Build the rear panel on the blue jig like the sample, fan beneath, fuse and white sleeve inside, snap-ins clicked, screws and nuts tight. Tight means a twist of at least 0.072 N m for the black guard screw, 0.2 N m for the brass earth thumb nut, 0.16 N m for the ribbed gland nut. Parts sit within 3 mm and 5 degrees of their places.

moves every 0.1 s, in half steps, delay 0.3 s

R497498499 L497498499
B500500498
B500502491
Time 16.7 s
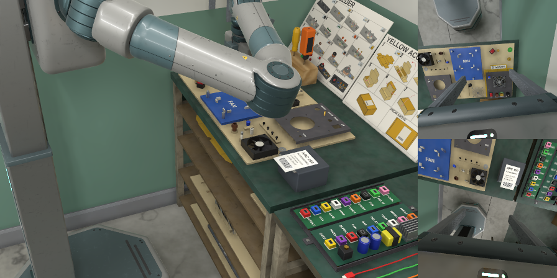C534 R524683571500600500545500411128e533631489 L513675707500600500455500589128e435640719

B500504482
B500506473
B500507465
B500509456
B500511447
B500512440
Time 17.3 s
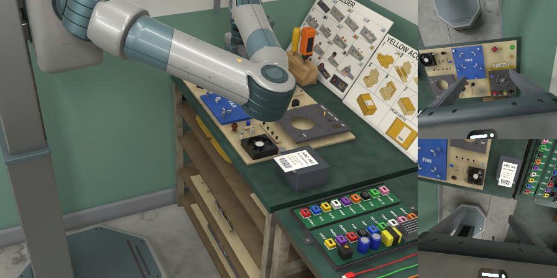C534 R523683566500600500540500408128e526631481 L519675702500600500460500592128e444640718

B500513434
B500515428
B500516423
B500517419
B500517416
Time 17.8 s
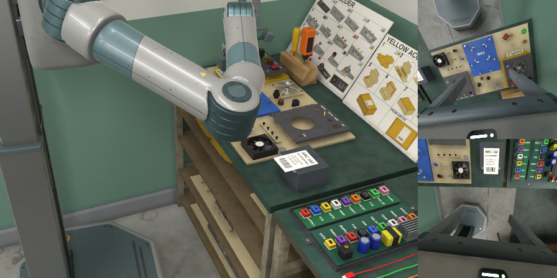C534 R517683545500600500520500402128e501631460 L541675679500600500480500598128e472640709

B500518414
B501518413
B501518412
B501517413
B500517415
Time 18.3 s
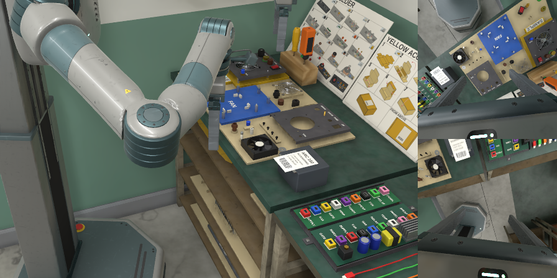C534 R500683518500600500491500400128e460631442 L562675639500600500509500600128e506640688

B500517418
B500516422
B500515427
B500513433
B500512438
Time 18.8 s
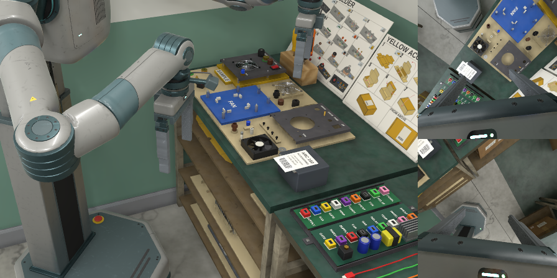C534 R476683497500600500461500408128e415631436 L572675593500600500539500592128e532640657

B500511446
B500510453
B500508462
B500506470
B500504480
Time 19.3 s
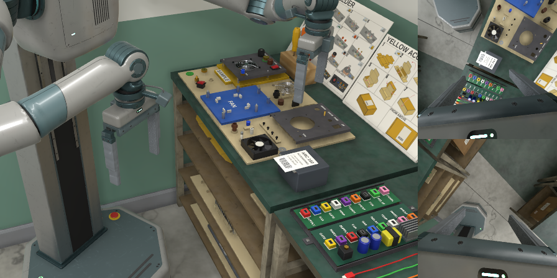C534 R455683486500600500442500419128e384631440 L570675559500600500558500581128e545640632

B500502489
hold
hold
hold
hold
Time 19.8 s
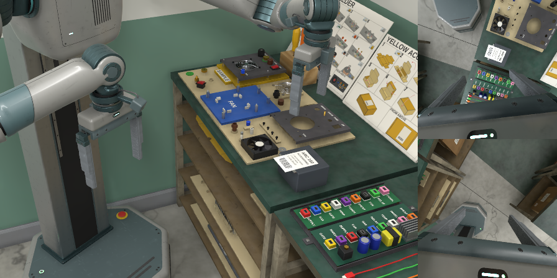C534 R447683483500600500435500424128e375631442 L567675547500600500565500576128e548640623

hold
L500500500501502497500
L502502499499504496500
L504504495501508494500e497504488
L506506494502510492500
L507508493503512491500e493512483
L506510491502514489500e493514486
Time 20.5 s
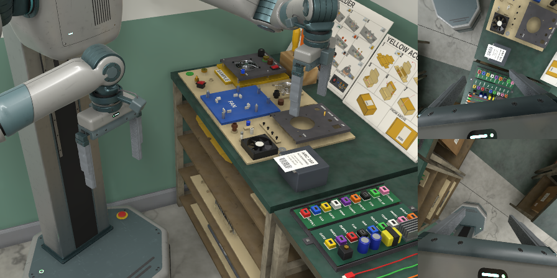C534 R447683483500600500435500424128e375631442 L568675547501600500566499575128e548640624

L508512490501516487500e492516484
L508512487502518484500e490516485
L513512487502522482500e491516482
L513510484504524481500e488518479
L512510482505526479500e487520477
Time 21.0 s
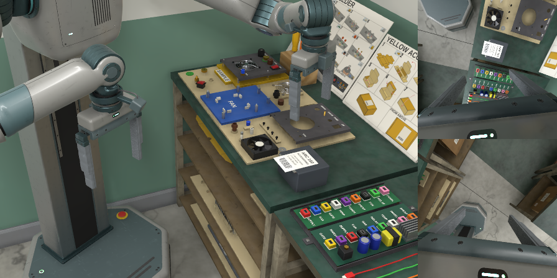C534 R447683483500600500435500424128e375631442 L569678545509600501573493568128e546643621

L513510479507526478500e486522476
L514508478508528476500e484524477
L514506478509530474500e483526475
L513504477508532473500e480528475
L512502475510534472500e479530476
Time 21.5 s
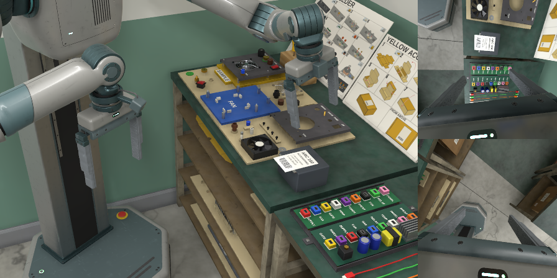C534 R447683483500600500435500424128e375631442 L573681541524597502582479554128e544647617

L513498472512534471500e478530474
L512494471515536468500e477530472
L509490470517536467500e474532472
L506484469517536464500e471534471
L504478471519534463500e469536472
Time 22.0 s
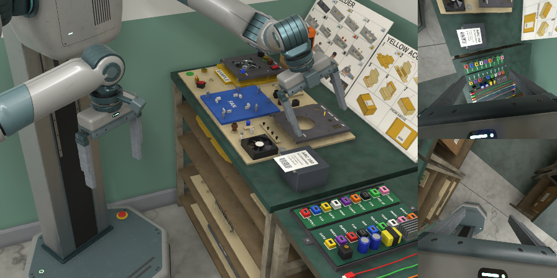C534 R447683483500600500435500424128e375631442 L576682535544590501586458530128e539654612

L503472472520534462500e468536471
L502466474523532463500e467536472
L502460477525530462500e465536473
L503452486526526461500e463536474
L505444497528522459500e463538477
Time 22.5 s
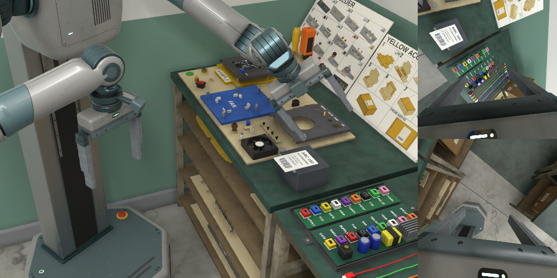C534 R447683483500600500435500424128e375631442 L577678528565576498576435500128e533661607

L510436508528516459500e462536480
L516430523529508461500e463536481
L522424540530502463500e463534484
L529422560533494466500e464534486
L535418585535484469500e463532488
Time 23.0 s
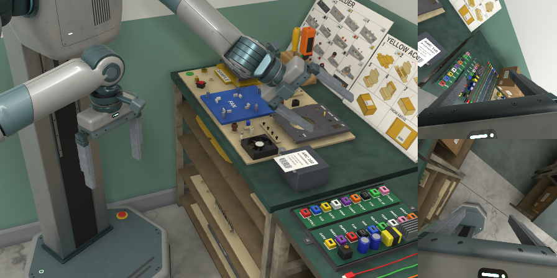C534 R447683483500600500435500424128e375631442 L579667526584554499552419473128e525669602

L539416609533474473500e466528489
L542414634530464477500e468526488
L542414655525454483500e472520483
L538418672518446491500e474512472
L532426676508440497500e477500462
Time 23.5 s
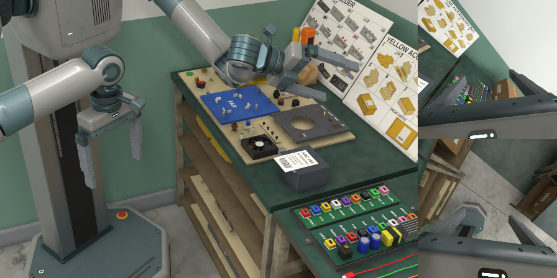C534 R447683483500600500435500424128e375631442 L585650541593532517536418457128e518676600

L521440671496438501500e482488452
L512458658484440506500e485478445
L502476646477442508500e488472438
L494494634473444511500e488466436
L484512624473444513500e488464436
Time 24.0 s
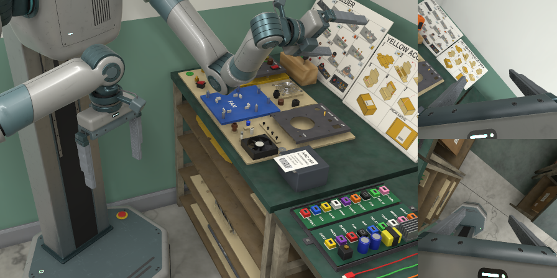C534 R447683483500600500435500424128e375631442 L593634576580526554549419467128e513676593

L478526611472446516500e489460437
L474542597472450519500e490456439
L473552581468456521500e491454441
L474556566465460516500e493448442
L481554554461462510500e499442445
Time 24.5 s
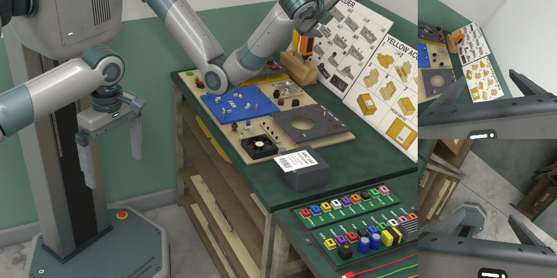C534 R447683483500600500435500424128e375631442 L591635604550546574563423506128e510669579

L489546548457460497500e504434449
L497532550454456485500e514424452
L501514559452448472500e520418458
L499500570454438461500e524412464
L494492584456428452500e529408471
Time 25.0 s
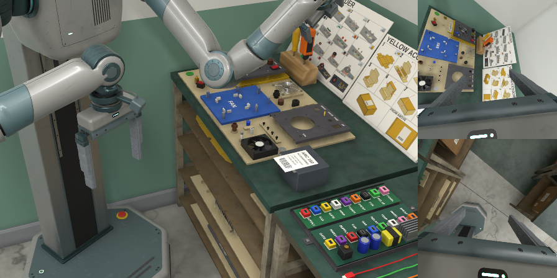C534 R447683483500600500435500424128e375631442 L586646617523569569561435545128e510657568

L486490594461418449500e527406475
L475494599464414450500e527404479
L464500597466410453500e524404482
L452510590468410456500e522404485
L444520578472412461500e515408487
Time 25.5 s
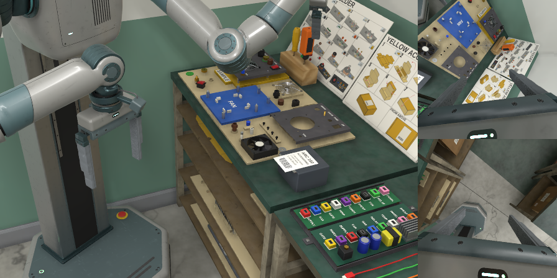C534 R447683483500600500435500424128e375631442 L585647633517584552508446584128e516637562

L436530567473414467500e513410491
L432536553477416472500e506414491
L427540542478420478500e504418492
L426544530481424482500e503416493
Re506506501 L426548519481428486500e501422497
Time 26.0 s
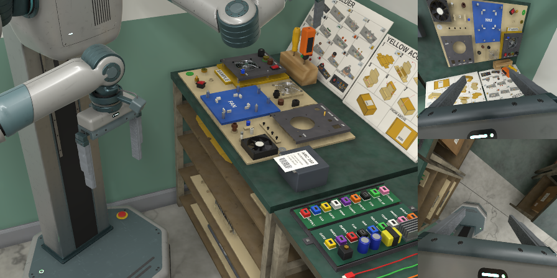C534 R447683483500600500435500424128e375631442 L575651650512590541440473576128e519616559

L427546506483432490500e498428497
L433544494486438493500e494428499
L441548487487444495500e493438497
L453548476485450496500e495440503
L466542467488454496500e493450500
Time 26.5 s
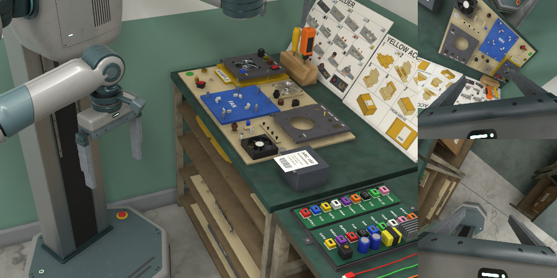C534 R447683483500600500435500424128e375631442 L559661655503595532407491535128e520599558

L479544461486460497500e495454503
L490540456488464496500e494460502
L502538453487468495500e496462505
L511536449487472495500e495468503
L519534446487476495500e497476502
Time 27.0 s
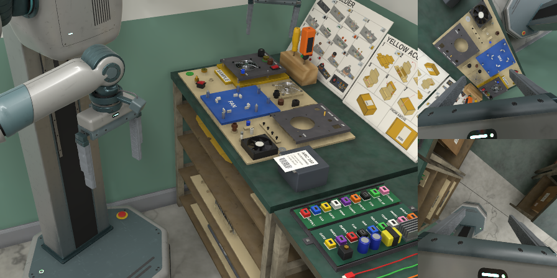C534 R447683483500600500435500424128e375631442 L551671648496597522400496500128e519588559

L523532444487478495500e497482502
L525528444487480495500e498486501
L525526447487482495500e499488503
L524522450487486495500e499486503
L522520454489488495500e499490503
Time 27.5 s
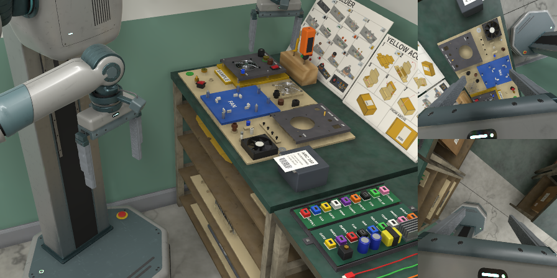C534 R447683483500600500435500424128e375631442 L554679636496599512402499480128e518582559

L521516459489490495500e498490501
L517512464491490497500e498492501
L513510472493492497500e499496503
L510506479494494499500
L507504486
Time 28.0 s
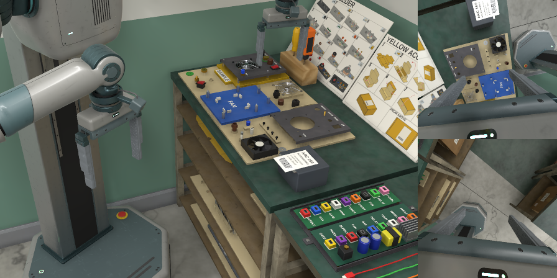C534 R447683483500600500435500424128e375631442 L559684626499600504405500470128e518579560

L503502493497498499500
L499500498
hold
hold
L499498503
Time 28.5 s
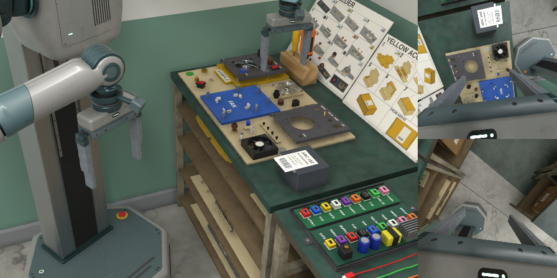C534 R447683483500600500435500424128e375631442 L561685621500600500406500466128e517579560

hold
hold
hold
L498498504
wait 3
L493518497500500500484
L488540489
L478572478500498500500
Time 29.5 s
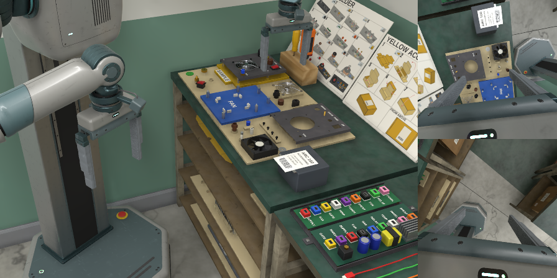C534 R447683483500600500435500424128e375631442 L561685622500600500406500466128e517579560

L472594468
L464616461499496498500e487580473
L461630456499496498500e484588472
L458638456e479596473
L457638454500496500500e479596476
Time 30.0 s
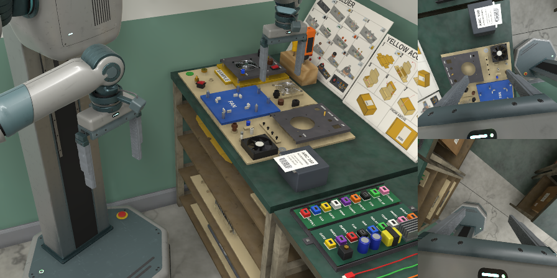C534 R447683483500600500435500424128e375631442 L557697617500600501406500465112e516589556

L459632457500496500500e474596479
L463618460e476586485
L468600466497496499500
L475580473
L484554484
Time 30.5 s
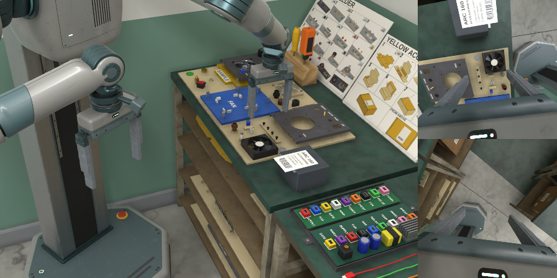C534 R447683483500600500435500424128e375631442 L549727607500600501407500462112e511609551

L491532489500498500500
L495514496
hold
hold
hold
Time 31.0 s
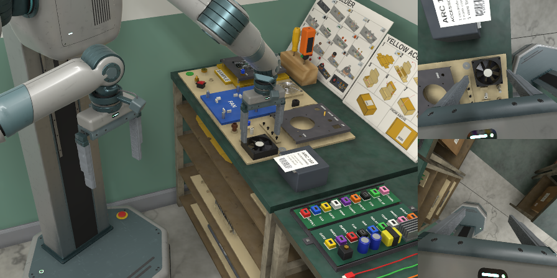C534 R447683483500600500435500424128e375631442 L545741602500600500408500461112e508618550

L499516503500502500500
L499530503
L498540504
L499534503
L499526503499500498500
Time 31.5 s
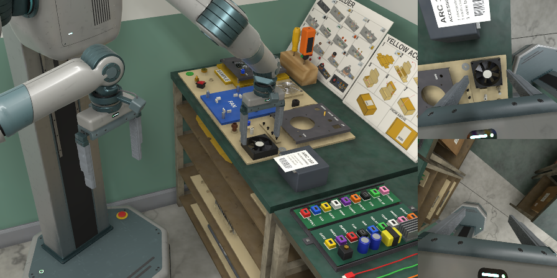C534 R447683483500600500435500424128e375631442 L544744602500600500408500461112e508620551

L499518503
L499510503
hold
hold
hold
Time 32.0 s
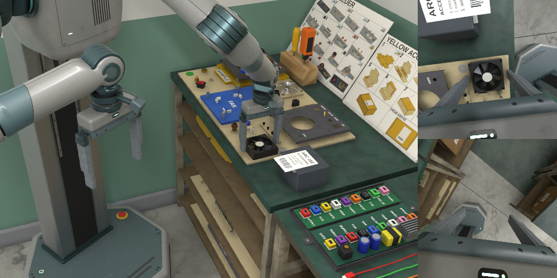C534 R447683483500600500435500424128e375631442 L544749602500600500408500461112e508624552

L498500501500500500476
hold
hold
hold
hold
L499498503500500500495
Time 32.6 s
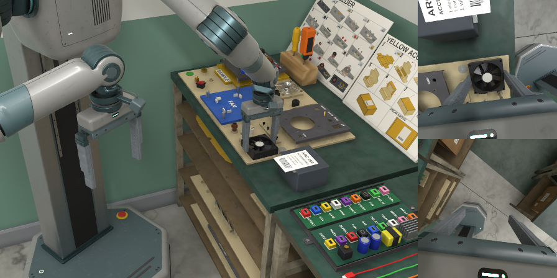C534 R447683483500600500435500424128e375631442 L544750602500600500408500461091e508625552

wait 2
L499484503
L499468503
L501446502
L499434506
L492434524
L486444551
L475466589
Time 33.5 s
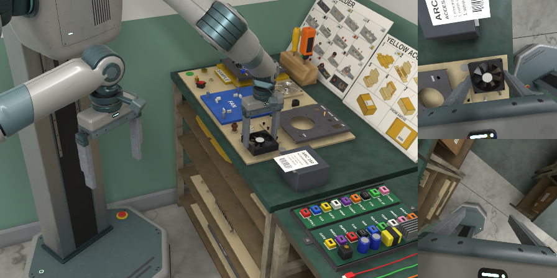C534 R447683483500600500435500424128e375631442 L544742602500600500408500461091e508619550

L468486618
L463498638
L460502645500502500500
L460502645e570556579
L460502645e569560588
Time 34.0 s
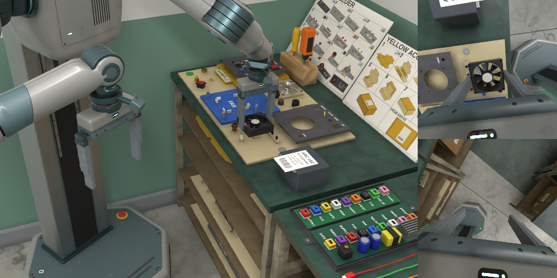C534 R447683483500600500435500424128e375631442 L539735620500600500408500461091e515620555

L459500643
L459502643
L462506634
L466510622501502502500
L472518598
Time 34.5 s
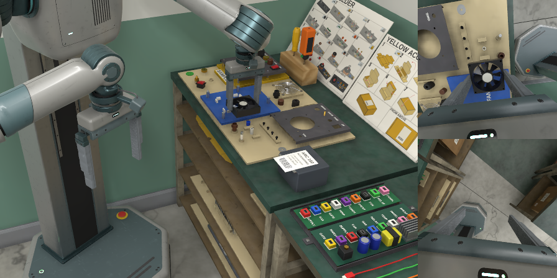C534 R447683483500600500435500424128e375631442 L531736651500600500407500462091e529634575

L478524575
L487524545
L493520522
L497510507
hold
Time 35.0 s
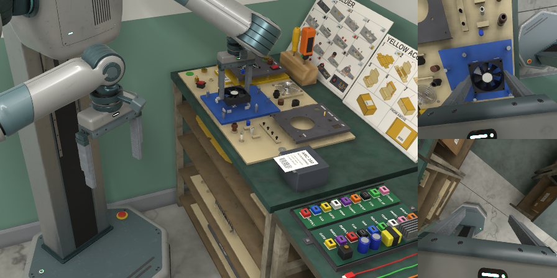C534 R447683484500600500435500424128e375631442 L525740672499600500407499463091e536646593

hold
L497498499499500498500
hold
hold
hold
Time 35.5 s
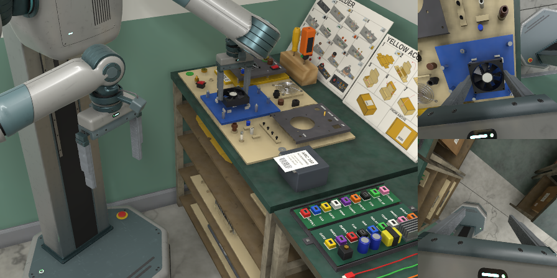C534 R447683483500600500435500424128e375631442 L525742672500600500407500463091e535647593

L498500501
L497502499
L497506499
L497510499
L497512499
L498512501
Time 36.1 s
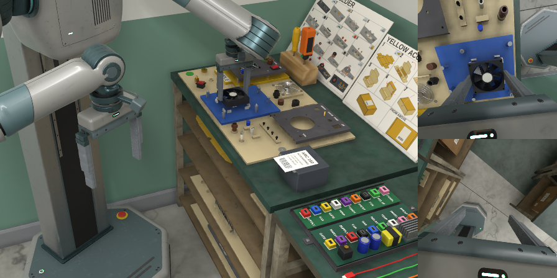C534 R447683483500600500435500424128e375631442 L525742672500600500407500463091e535648593

L500512500
L498512501
L498510501
L498508501
hold
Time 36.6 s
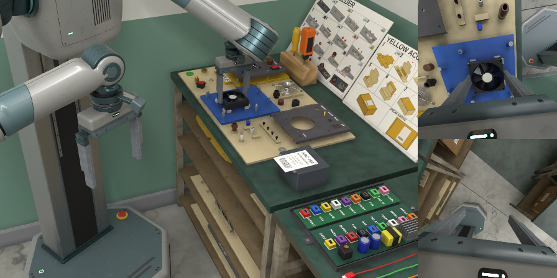C534 R447683483500600500435500424128e375631442 L525745672500600500407500463092e534649594

L498504501
hold
L498498501
hold
hold
hold
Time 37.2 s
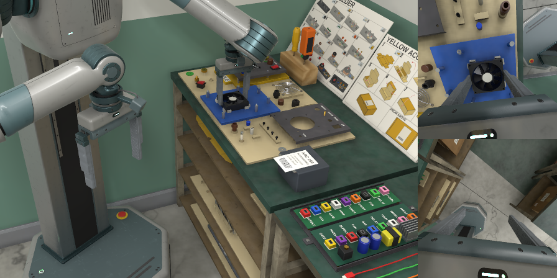C534 R447683483500600500435500424128e375631442 L525747672500600500407500463091e534650594

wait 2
L498498501500500500510
L498498501500500500509
hold
L498488501
L500472500500500500509
L512458497
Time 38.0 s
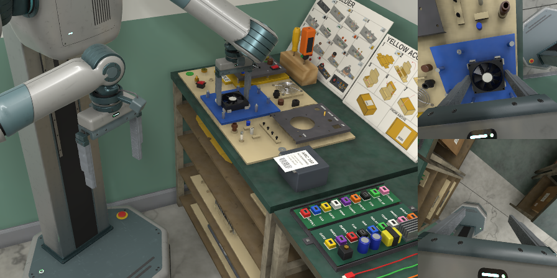C534 R447683483500600500435500424128e375631442 L525746672500600500407500463100e534650594

L534452489
L568462476
L599478465
L622494456
L634500451
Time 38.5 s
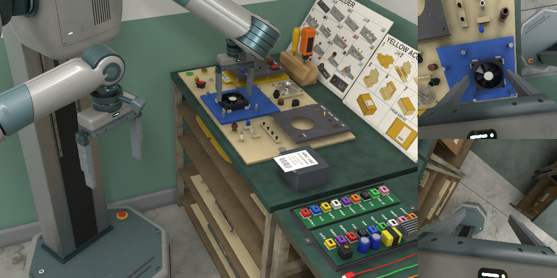C534 R447683484500600500435500424128e375631442 L528740671500600500407500463109e536643591

L636500452
L636500452
L636500452
L635500453
L634500451
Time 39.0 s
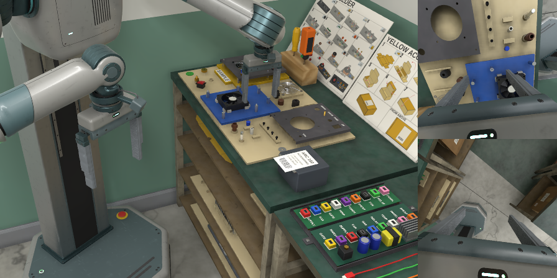C534 R447683483500600500435500424128e375631442 L555739661499600500407499463109e538633587

L634500451
L629500452
L621500457
L604500464
L585502472e517510544
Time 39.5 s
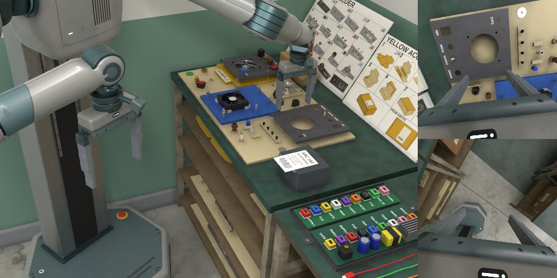C534 R447683483500600500435500424128e375631442 L584739650499600500407499463109e540632591

L559502480e511510534
L537502487e507510524
L519502492e502508513
hold
hold
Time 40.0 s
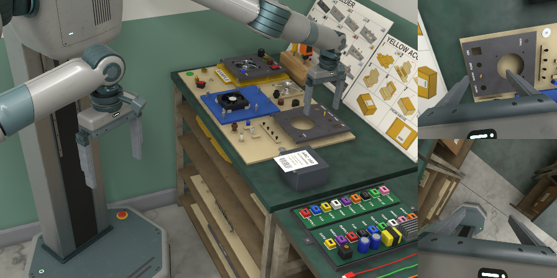C534 R447683484500600500435500424128e375631442 L604740643499600500407500463109e543634599

hold
hold
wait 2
L496496501
hold
hold
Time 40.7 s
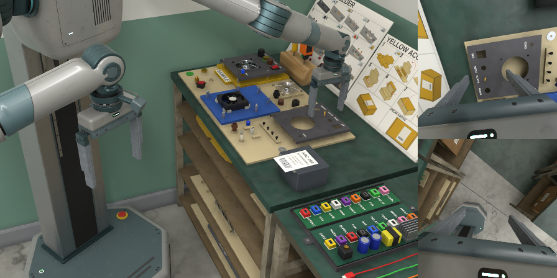C534 R447683484500600500435500424128e375631442 L606740643500600500407500463109e543635600

hold
L498516501
L499532503
L498540504
L499532503
L498518501
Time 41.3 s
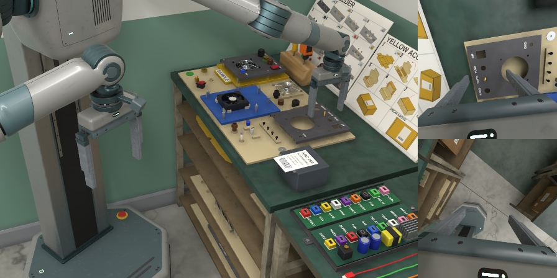C534 R447683483500600500435500424128e375631442 L606742643500600500407500463109e543636600

hold
hold
hold
L497496499500500500476
hold
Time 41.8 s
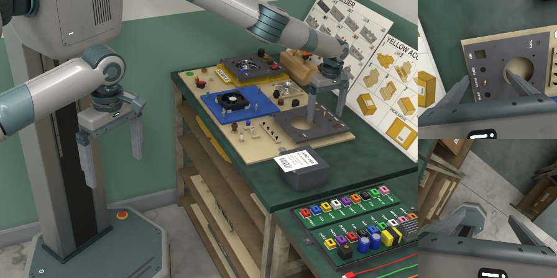C534 R447683484500600500435500424128e375631442 L606747643500600500407500463109e542640602

hold
L498498501
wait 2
L498484501
L495468503
L481448511
L458438523
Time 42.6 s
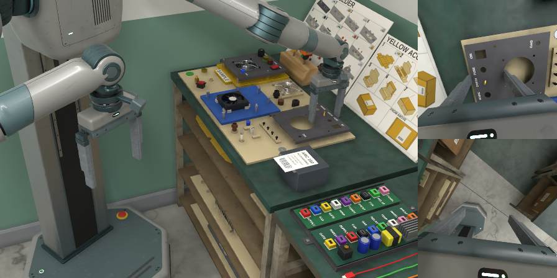C534 R447683484500600500435500424128e375631442 L606747643500600500407500463095e542640602

L431442541e500458468
L410456553e498466472
L397472562e500474483
L392480565e501484490
L392482565e503486498
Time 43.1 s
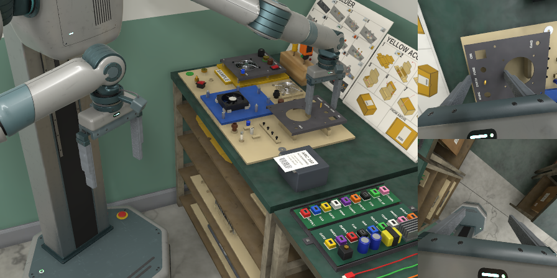C534 R447683484500600500435500424128e375631442 L599737648501600500407501463095e542631595

L394482564
L391482564
L392482565
L392482565
L394482564
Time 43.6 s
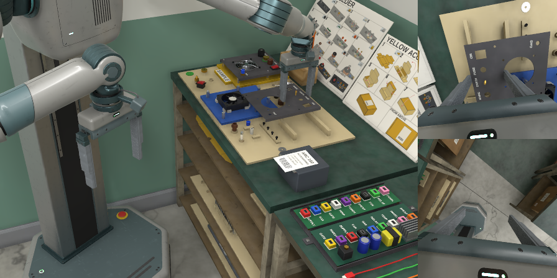C534 R447683484500600500435500424128e375631442 L577734661501600500407501463095e542628593

L397484562
L405488556
L426500545
L448512530
L472524516
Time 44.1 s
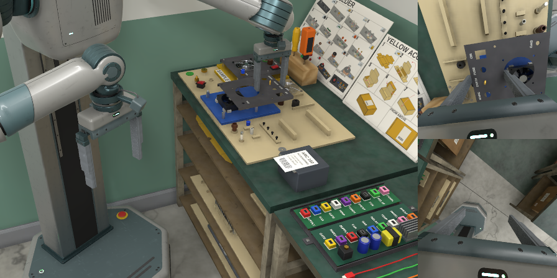C534 R447683484500600500435500424128e375631442 L554731675501600500407501463095e544631599

L486530507
L496532501
L496530501
L497522499
L497512499
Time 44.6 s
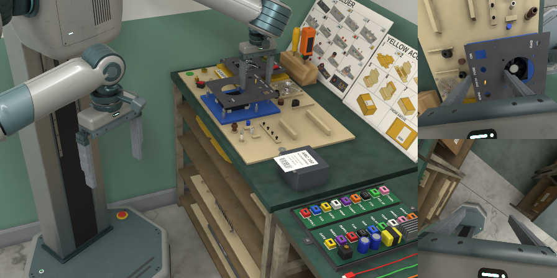C534 R447683484500600500435500424128e375631442 L546736680501600500407501463095e543637602

hold
L496498501
L497496499498500504500
hold
hold
